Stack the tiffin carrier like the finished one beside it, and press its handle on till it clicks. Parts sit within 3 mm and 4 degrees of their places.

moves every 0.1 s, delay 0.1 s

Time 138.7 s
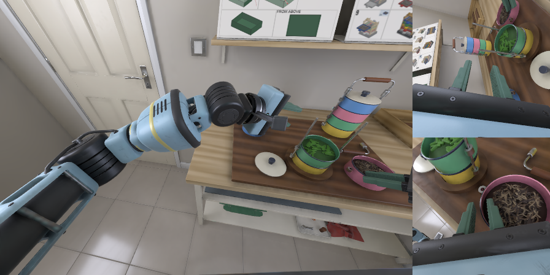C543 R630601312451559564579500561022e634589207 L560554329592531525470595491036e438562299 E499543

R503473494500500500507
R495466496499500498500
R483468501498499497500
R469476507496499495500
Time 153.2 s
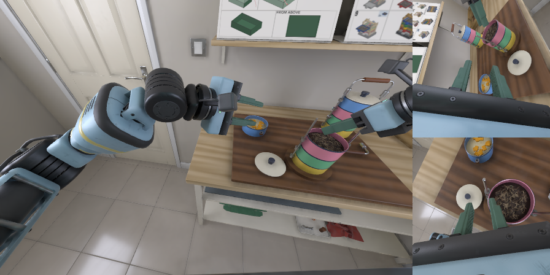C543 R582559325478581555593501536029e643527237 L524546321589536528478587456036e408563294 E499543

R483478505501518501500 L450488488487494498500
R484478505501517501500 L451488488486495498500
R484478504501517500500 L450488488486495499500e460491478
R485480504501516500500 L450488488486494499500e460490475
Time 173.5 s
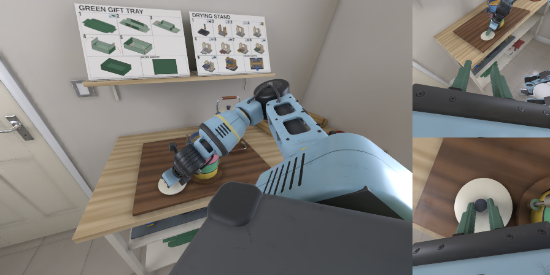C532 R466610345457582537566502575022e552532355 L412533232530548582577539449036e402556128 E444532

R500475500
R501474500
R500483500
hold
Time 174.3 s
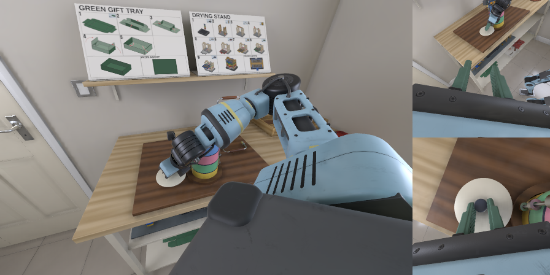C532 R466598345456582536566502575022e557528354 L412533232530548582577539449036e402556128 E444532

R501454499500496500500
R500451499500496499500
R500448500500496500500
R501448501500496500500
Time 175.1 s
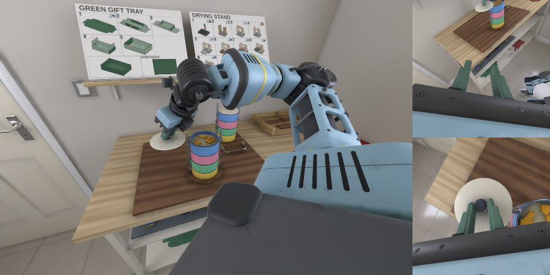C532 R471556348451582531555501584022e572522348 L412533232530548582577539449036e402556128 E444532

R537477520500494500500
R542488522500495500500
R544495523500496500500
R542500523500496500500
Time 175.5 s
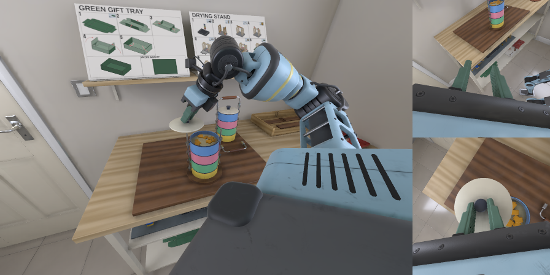C532 R491548358448581526547501589022e585539346 L412533232530548582577539449036e402556128 E444532

R531510517
R519520510501499499500
R509526505
R502527502
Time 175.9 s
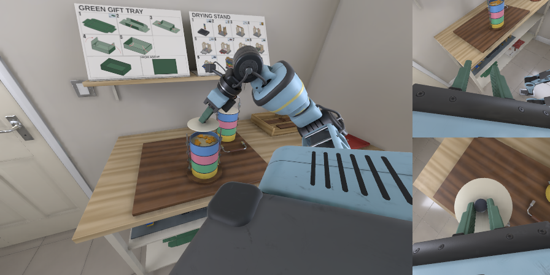C532 R498555362447581526545500589022e590554344 L412533232530548582577539449036e402556128 E444532

R500526500
R500522500e505513495
R500514500e505506496
hold
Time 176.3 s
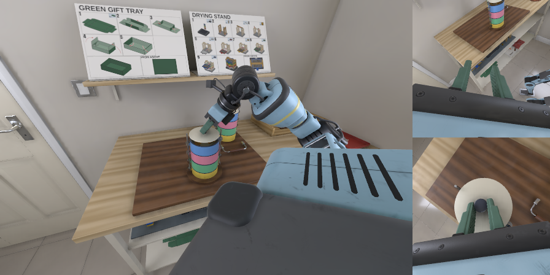C532 R498565362448581526545500589022e592560342 L412533232530548582577539449036e402556128 E444532

hold
hold
R500502501
R500506501
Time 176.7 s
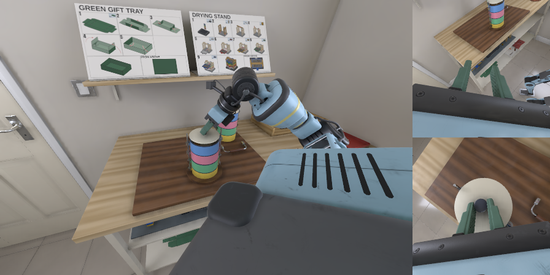C532 R498565362448581526545500589022e592560342 L412533232530548582577539449036e402556128 E444532

R500508501
R500507500500501499519
hold
R500501500500500500500
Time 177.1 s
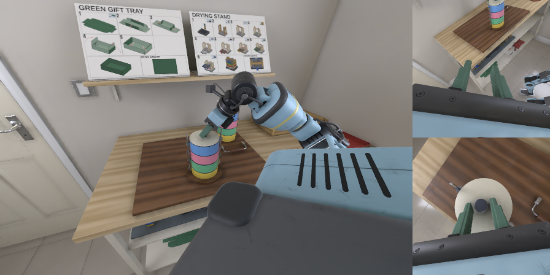C532 R498567362448581526546500589041e592561342 L412533232530548582577539449036e402556128 E444532

hold
hold
hold
R502486498
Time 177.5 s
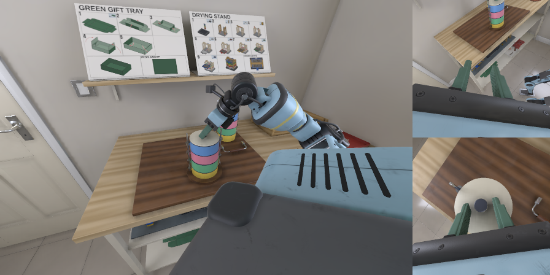C532 R498568362448581526545500589041e592561341 L412533232530548582577539449036e402556128 E444532

R506472498500499500496
R512464503500497501500
R519464511500495503500
R526474522500491505500
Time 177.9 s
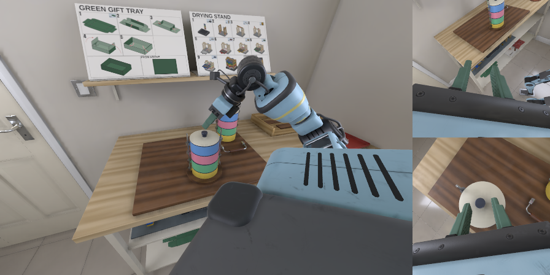C532 R503553364445580524542501591037e592558343 L412533232530548582577539449036e402556128 E444532

R530489529501487506500
R531506531501485507500
R529521529501485507500
R525531525501486507500
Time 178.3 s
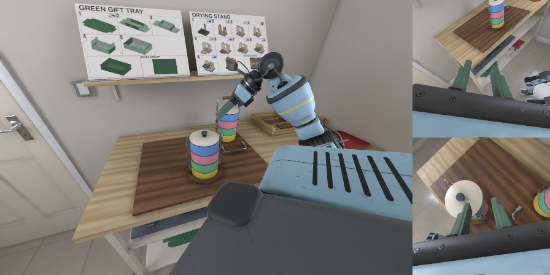C532 R516555377434574513522503598037e593571339 L412533232530548582577539449036e402556128 E444532

R522536522501487507500
R521539520501487507500
R520541519501487506500
R520541518501487506500
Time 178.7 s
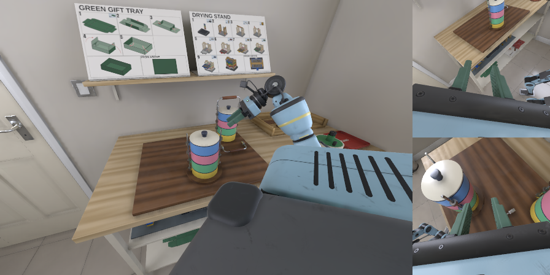C532 R525571386425566499502503600037e593583333 L412533232530548582577539449036e402556128 E444532

R520540518501487506500
R520540518501487506500
R519540518501487506500e500493503
R518542517501489505500e502487506
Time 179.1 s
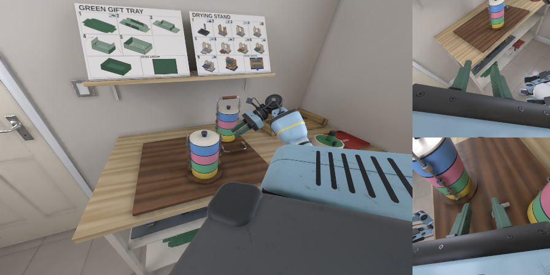C532 R534589394420558484481501598037e592585333 L412533232530548582577539449036e402556128 E444532

R517542515501491504500
R511537508501494502500
R503528503
R500517501500500500500
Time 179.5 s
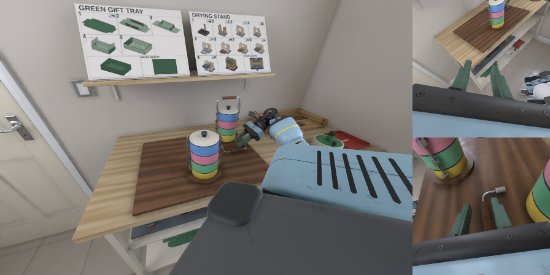C532 R539605398420555477472499596037e591583335 L412533232530548582577539449036e402556128 E444532

hold
R500500500
hold
R500501500
R500508500
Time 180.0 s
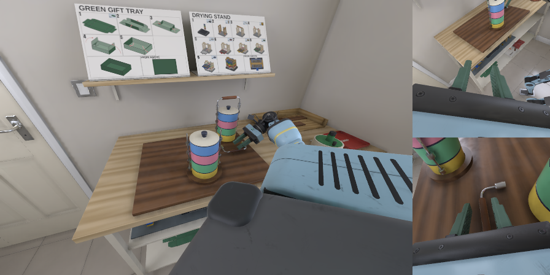C532 R539607399420555477472500596037e590584335 L412533232530548582577539449036e402556128 E444532

R500516499
R500518499
R500516500
R500509500
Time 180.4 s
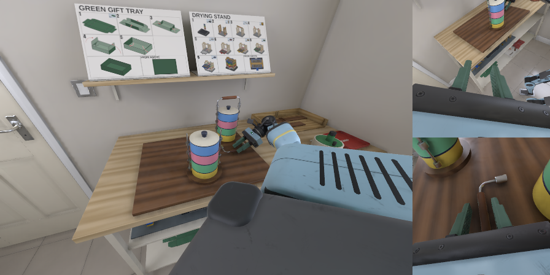C532 R538614398420555477472499596037e590586334 L412533232530548582577539449036e402556128 E444532

hold
R500500500
R500500500500499500463
hold
R500500500
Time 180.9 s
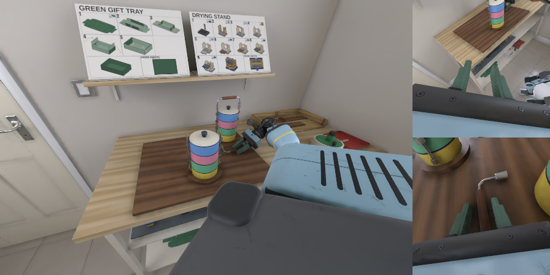C532 R538615398420555477472499596020e589586335 L412533232530548582577539449036e402556128 E444532

hold
hold
hold
R500495500
R500486500
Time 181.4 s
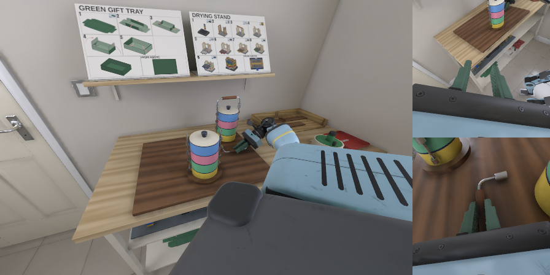C532 R538614398420555477472500596014e589585335 L412533232530548582577539449036e402556128 E444532

R500477500
R500473500
R500478500
R500489500
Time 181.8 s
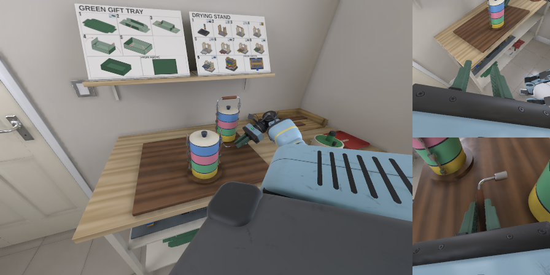C532 R539604398420555477472499596014e591582335 L412533232530548582577539449036e402556128 E444532

hold
hold
hold
R495485495493500498500
R490469491486501496500e503478508
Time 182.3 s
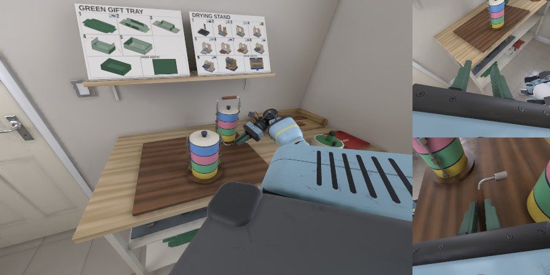C532 R538603398420555476472501596014e591581336 L412533232530548582577539449036e402556128 E444532

R488462489484500495500
R488463489483500495500
R488463490482500495500
R488462490482500495500
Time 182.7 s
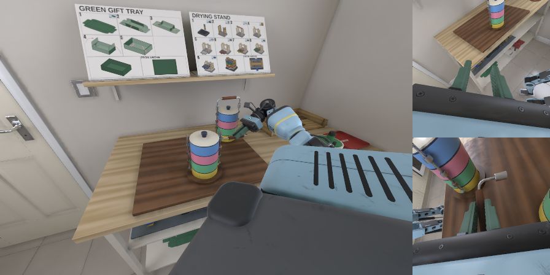C532 R533587393424553462473527592014e590569341 L412533232530548582577539449036e402556128 E444532

R488462490483501495500
R487462490483501496500
R487462490482500496500
R488464490482500495500
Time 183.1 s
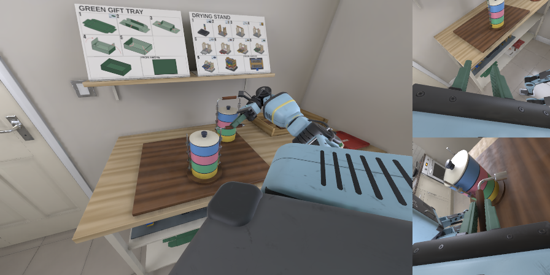C532 R527570389428547449476553581014e588557345 L412533232530548582577539449036e402556128 E444532

R487466490483500495500
R486468489482500495500
R485471488482501496500
R483474487483501496500
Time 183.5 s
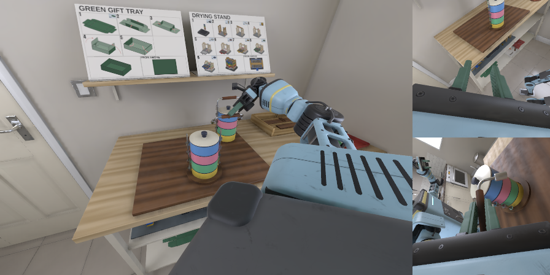C532 R521554383432535436482577561014e585544347 L412533232530548582577539449036e402556128 E444532

R482477486483500495500
R481481485483500495500
R478486483482501496500
R477490481482501496500
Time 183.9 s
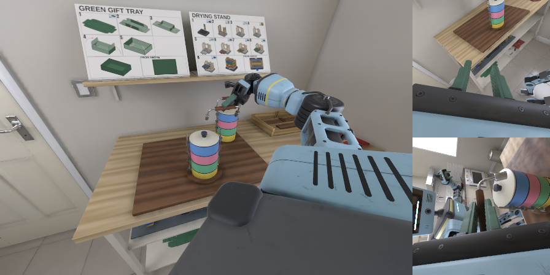C532 R514546378434524429488590542014e583540347 L412533232530548582577539449036e402556128 E444532

R476494480482500495500
R474498479483500495500
R473501478483501495500
R475503479483501496500
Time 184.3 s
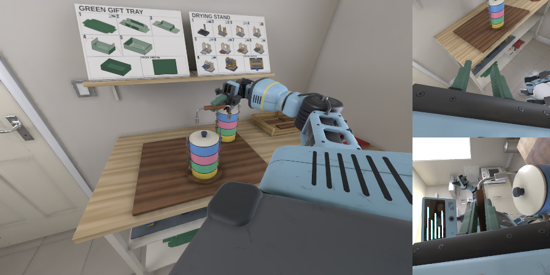C532 R502544368435509425496599515014e584542347 L412533232530548582577539449036e402556128 E444532

R483509485488500497500
R490514492494500498500
R495511496
R499504499499500500500
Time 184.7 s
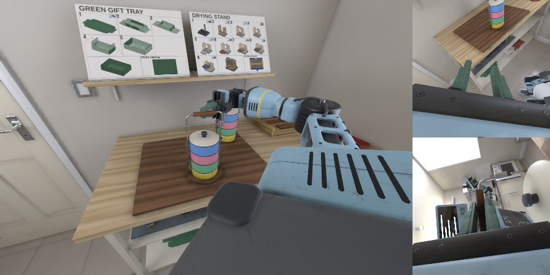C532 R496549362435500424500600500014e584544347 L412533232530548582577539449036e402556128 E444532

hold
hold
R500500500499500500500
R501501500
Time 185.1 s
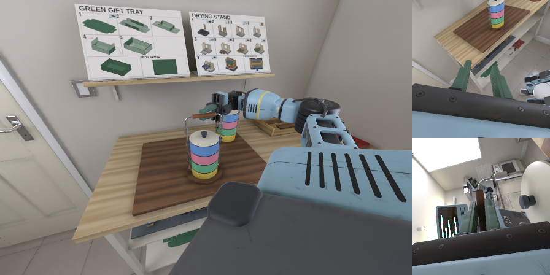C532 R496549362435499424500600499014e584544348 L412533232530548582577539449036e402556128 E444532

R501503500499499500500
R501504500
R500504500
R500505500
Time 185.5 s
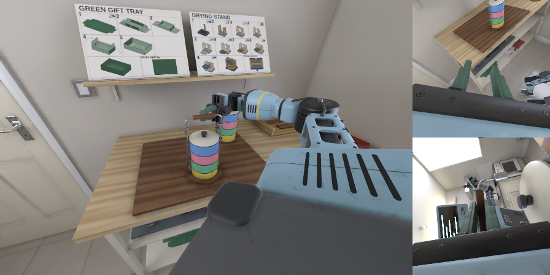C532 R496550362435498424500600498014e583543348 L412533232530548582577539449036e402556128 E444532

hold
hold
hold
R500502500
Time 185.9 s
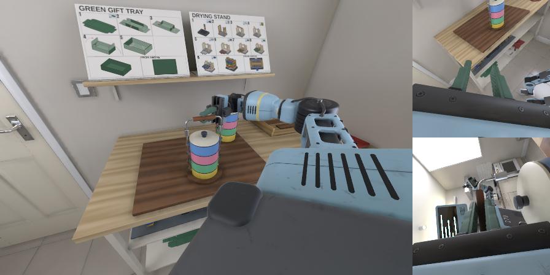C532 R496551362435498424500600498014e583543348 L412533232530548582577539449036e402556128 E444532

R500505500
R500506500
R499506500
R499506500
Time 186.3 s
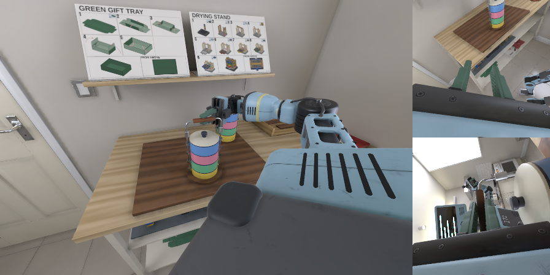C532 R496553362435498424500600498014e583543348 L412533232530548582577539449036e402556128 E444532

R500506500
R500507500499501499500
R500510500
R500512500
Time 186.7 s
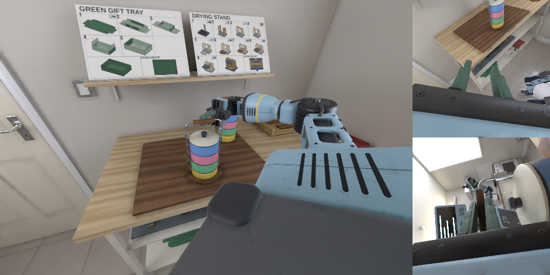C532 R496554362435497424499600497014e583544348 L412533232530548582577539449036e402557128 E444532

R499514501
R499515501
R499513501
R499510501
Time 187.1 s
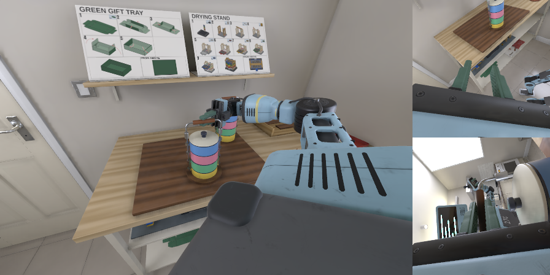C532 R496554363435496424499600496014e582543349 L411533232530548582577539449036e401557128 E444532

R499505501
R499501500
R499497500
R499496500
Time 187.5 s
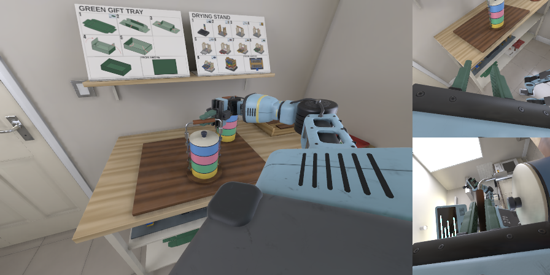C532 R496554362435498424500600497014e583544348 L412533232530548582577539449036e402556128 E444532

R500496500
hold
hold
hold
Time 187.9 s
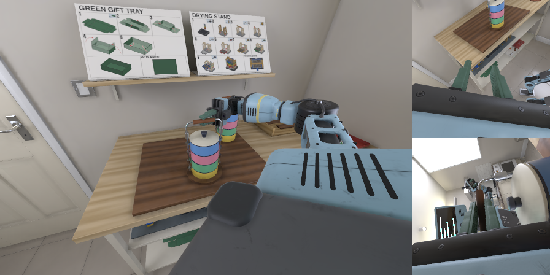C532 R496554362435499424501600497014e584544347 L412533232530548582577539449036e402556128 E444532

hold
hold
R500499499
R500501499
hold
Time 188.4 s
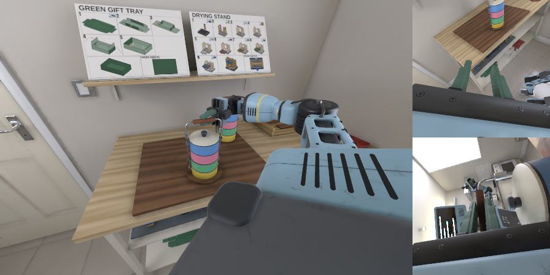C532 R496554362435499424501600498014e583544347 L412533232530548582577539449036e402556128 E444532

R500500500499500500521
hold
hold
hold
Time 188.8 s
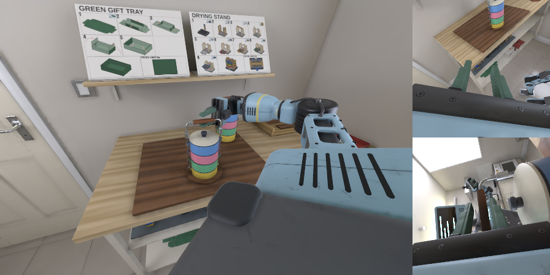C532 R496554362435498424500600497035e583543348 L412533232530548582577539449036e402556128 E444532

R500502501
R498501508
R495499515500500500514
R490493517
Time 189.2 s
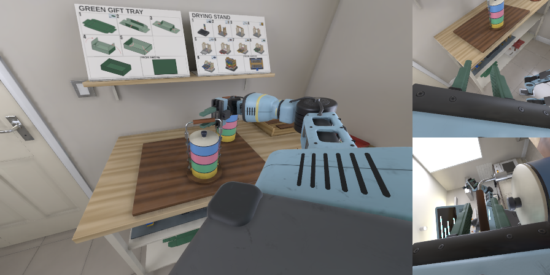C532 R495554365435498424501600497036e578538349 L412533232530548582577539449036e401556128 E444532

R487487516
R484479511
R482473506
R482473504
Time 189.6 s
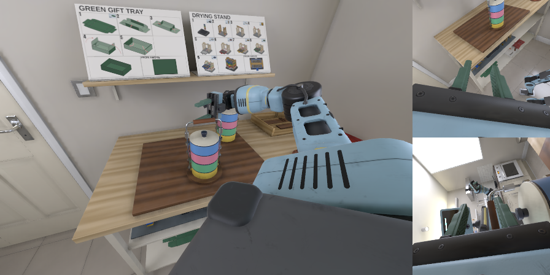C532 R489547371435498424501600497049e568530352 L412533232530548582577539449036e402556128 E444532

R485477504
R492487502
R497495501
hold
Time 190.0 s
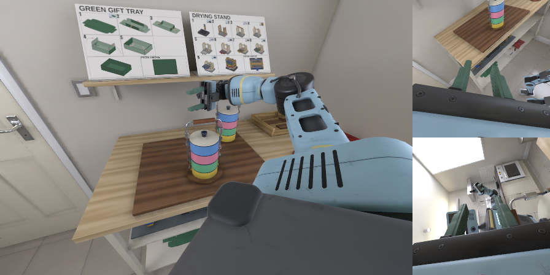C532 R484539372435498424501600497049e564527352 L412533232530548582577539449036e402556128 E444532

hold
hold
hold
hold
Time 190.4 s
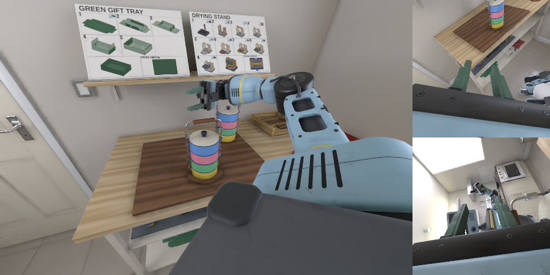C532 R484539372435498424501600496049e564527352 L412533232530548582577539449036e402556128 E444532

hold
hold
hold
hold
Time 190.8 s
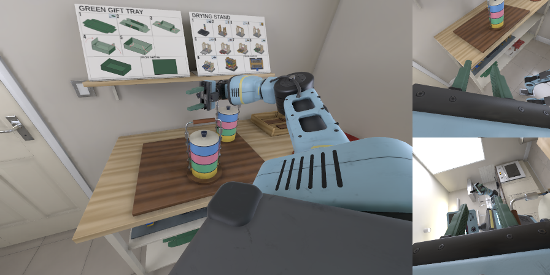C532 R484539372435498424501600496049e564527352 L412533232530548582577539449036e402556128 E444532

done
